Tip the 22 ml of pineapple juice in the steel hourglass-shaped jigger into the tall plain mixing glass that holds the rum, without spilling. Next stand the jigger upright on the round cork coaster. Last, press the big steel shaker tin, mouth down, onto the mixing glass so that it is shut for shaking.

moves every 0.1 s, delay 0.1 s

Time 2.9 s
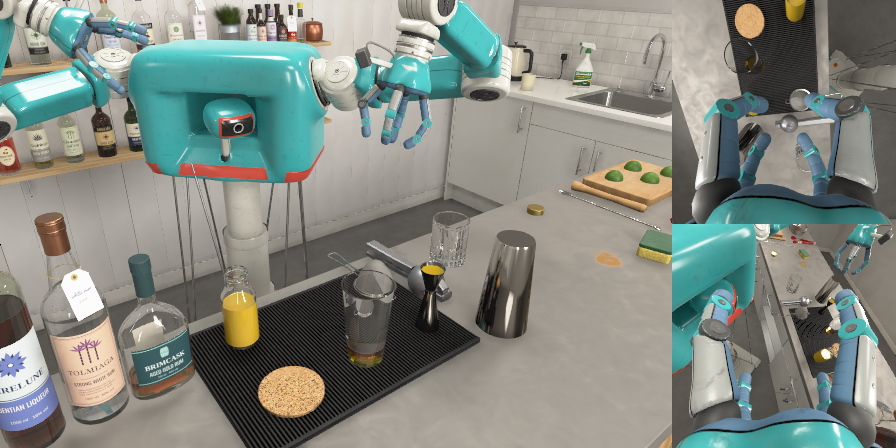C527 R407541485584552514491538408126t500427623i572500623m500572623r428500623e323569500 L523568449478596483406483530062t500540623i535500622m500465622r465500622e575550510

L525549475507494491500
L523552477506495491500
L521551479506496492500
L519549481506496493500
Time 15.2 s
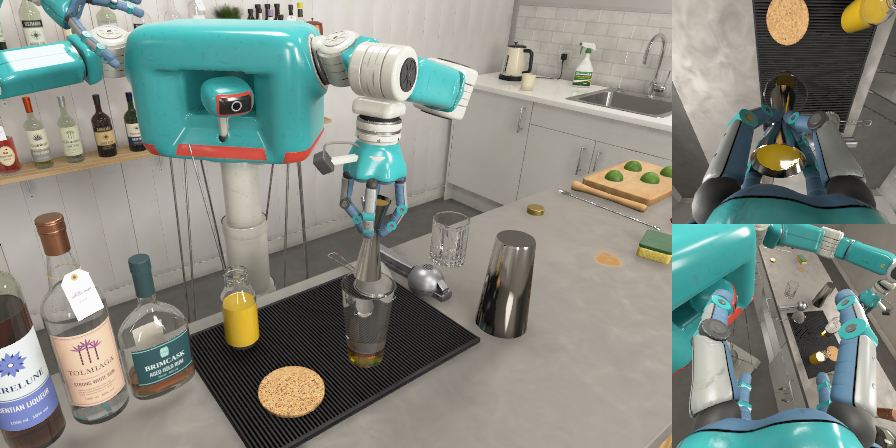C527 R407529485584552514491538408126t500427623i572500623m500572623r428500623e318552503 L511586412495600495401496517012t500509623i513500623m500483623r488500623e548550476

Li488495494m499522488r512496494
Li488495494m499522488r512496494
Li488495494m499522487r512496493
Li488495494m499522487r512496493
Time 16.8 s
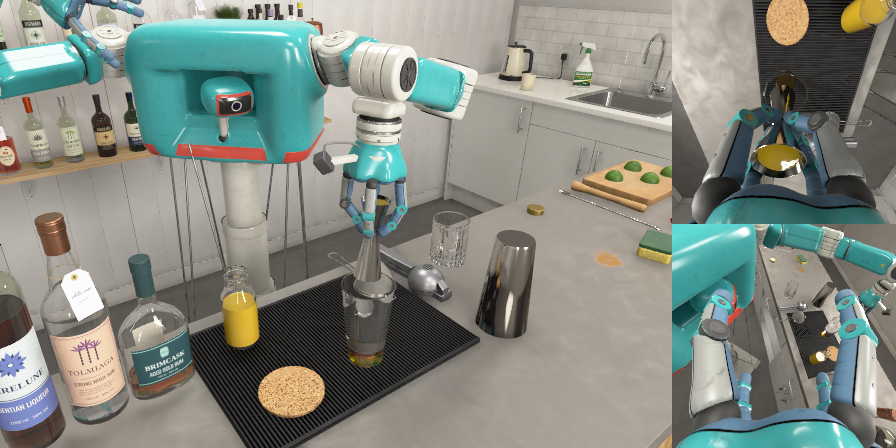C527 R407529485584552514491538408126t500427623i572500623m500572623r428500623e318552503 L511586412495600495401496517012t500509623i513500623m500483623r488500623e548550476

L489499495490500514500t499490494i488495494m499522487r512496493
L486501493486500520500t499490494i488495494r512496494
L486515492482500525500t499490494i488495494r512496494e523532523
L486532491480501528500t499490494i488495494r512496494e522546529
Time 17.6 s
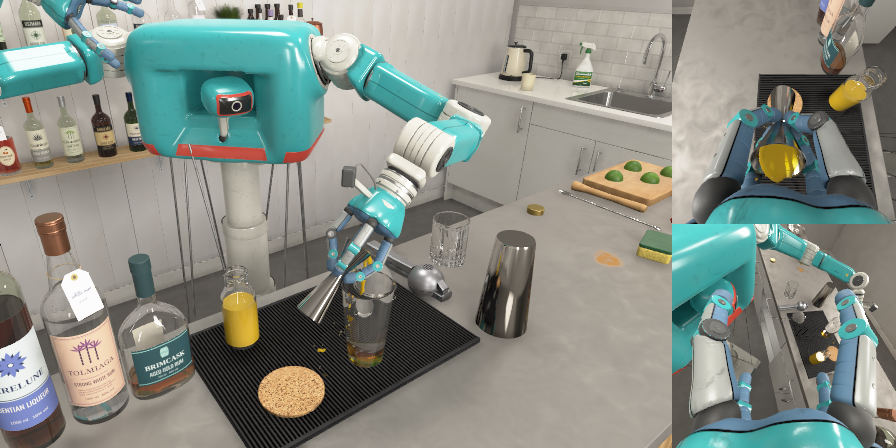C527 R407529485584552514491538408126t500427623i572500623m500572623r428500623e318552503 L499601405438565456422446531012t500509623i513500623m500483623r488500623e560576494

L500497501482499524500
L501493501485499521500
L502490502486500520500
L502489502487501519500
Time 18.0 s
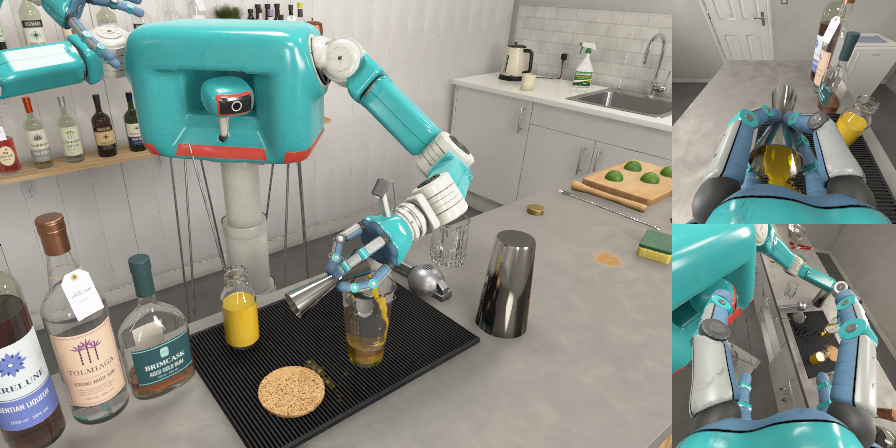C527 R407529485584552514491538408126t500427623i572500623m500572623r428500623e318552503 L499601404421524443445431547012t500508622i512500623m500483624r489500622e556595505

L502489502489500515500
L501489502491500512500
L500492502494500507500
hold
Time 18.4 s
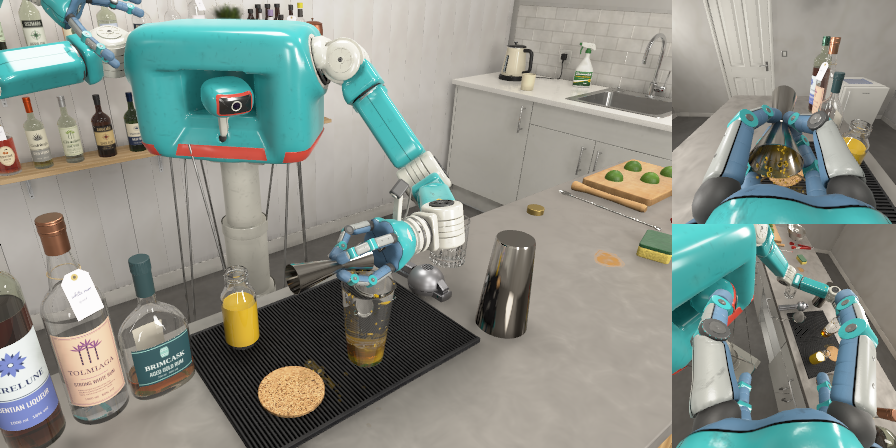C527 R407529485584552514491538408126t500427623i572500623m500572623r428500623e318552503 L500595405419494442462429559012t500508622i512500623m500483624r489500622e547606508

hold
hold
hold
hold
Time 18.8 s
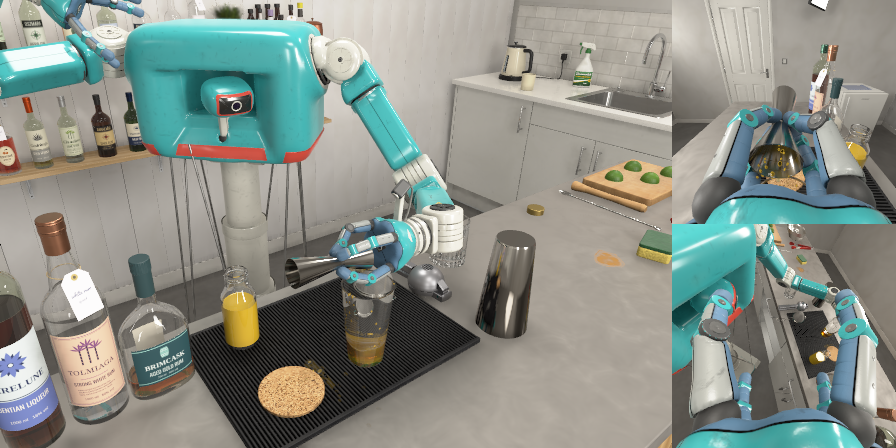C527 R407529485584552514491538408126t500427623i572500623m500572623r428500623e318552503 L500595405419491441463429561012t500508622i512500623m500483624r489500622e546607508

L499497502
hold
hold
hold
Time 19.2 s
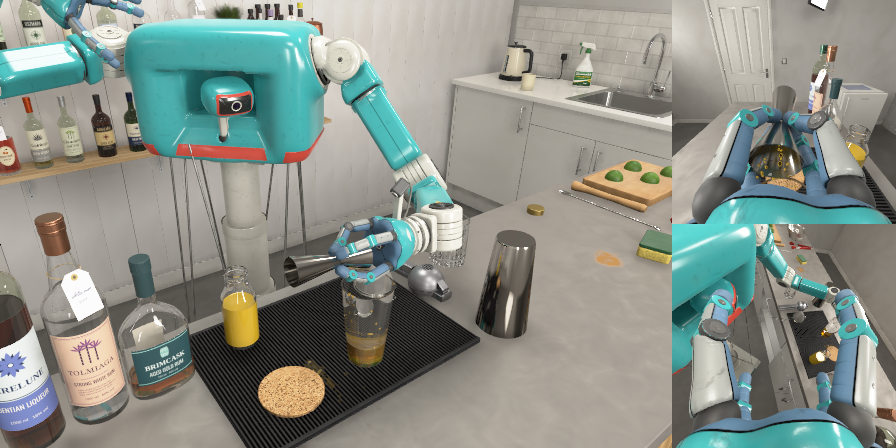C527 R407529485584552514491538408126t500427623i572500623m500572623r428500623e318552503 L499594405419492442463429561012t500508622i512500623m500483624r489500622e546607508

hold
hold
hold
L496498498505500494500
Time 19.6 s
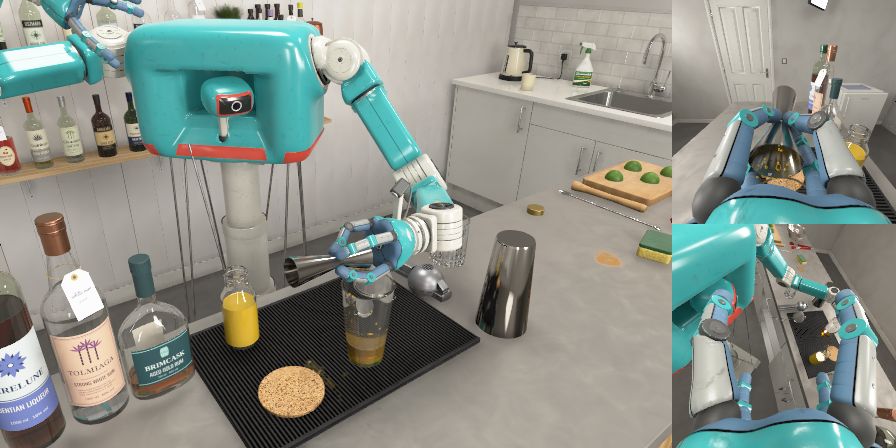C527 R407529485584552514491538408126t500427623i572500623m500572623r428500623e318552503 L499594405419492442463429561012t500508622i512500623m500483624r489500622e546607508

L490497494510500486500
L486497492513500481500
L484498491515500478500m500520489r514499492e522457476
L483497491516500476500e514452470
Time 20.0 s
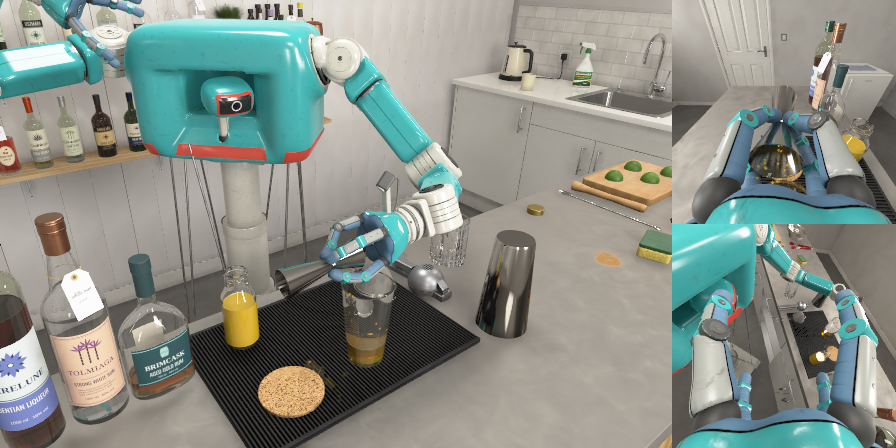C527 R407529485584552514491538408126t500427623i572500623m500572623r428500623e318552503 L496595403419509442454429554012t500508622i512500623m500482624r489500622e553597504

L484498490516499476500e503453467
L485499490517499476500e492457465
L485502491517499476500e481464464
L487505493517499476500
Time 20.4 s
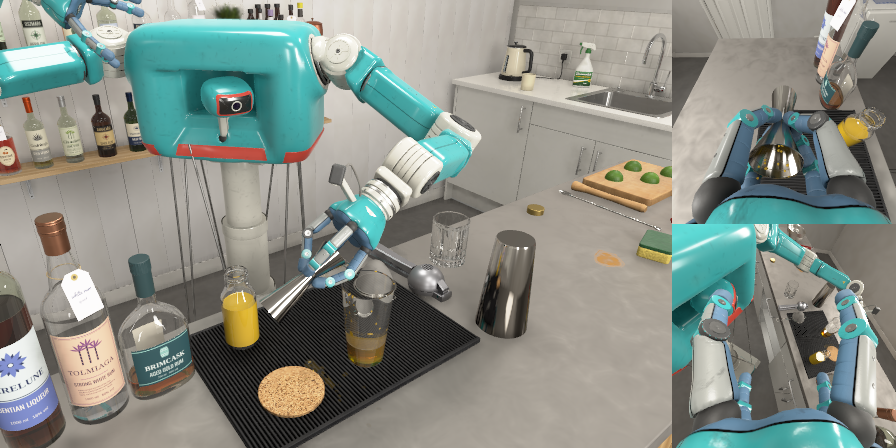C527 R407529485584552514491538408126t500427623i572500623m500572623r428500623e318552503 L488596398433555451427442535012t500508622i512500623m500483624r489500622e555577489

L489509495517499476500
L491514497516499476500
L493518498516499476500
L493520498517500476500
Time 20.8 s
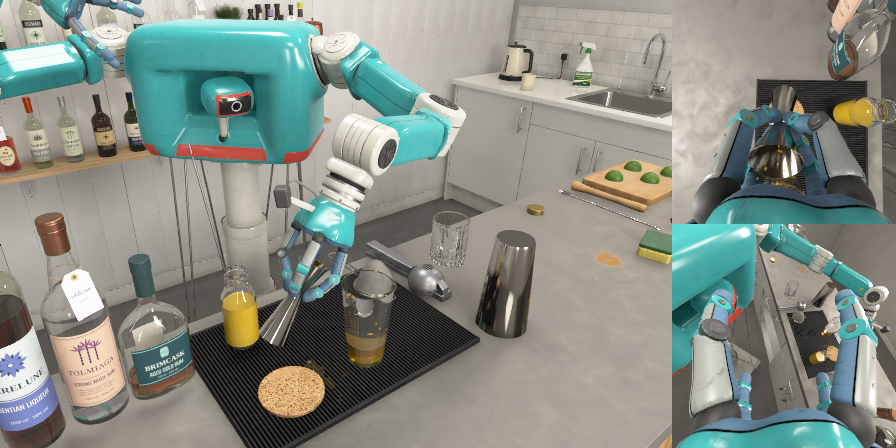C527 R407529485584552514491538408126t500427623i572500623m500572623r428500623e319552503 L484602395460586468409466522012t500508622i512500623m500483624r489500622e542565475

L493521499516500477500
L494525500514499480500
L497529500511499484500
R501498502 L499526501506500491500
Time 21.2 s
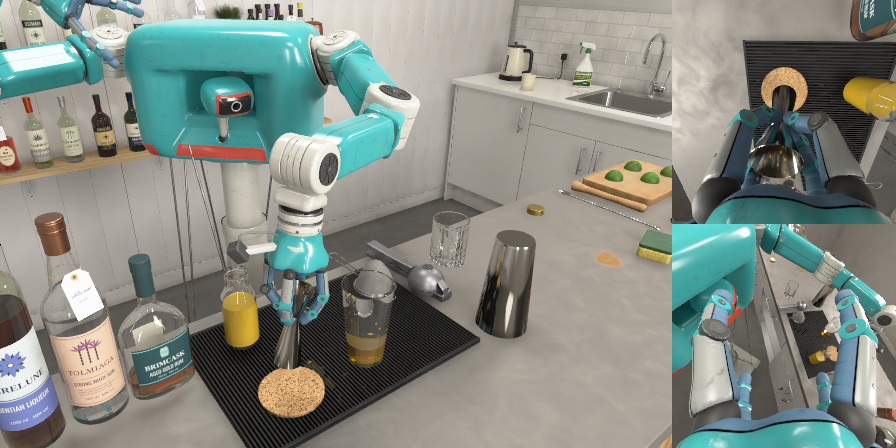C527 R407529485584552514491538408126t500427623i572500623m500572623r428500623e319552503 L482613395492599491402494517012t500508622i512500623m500483624r489500622e518560465

L501520501
L502510501
hold
L500499501
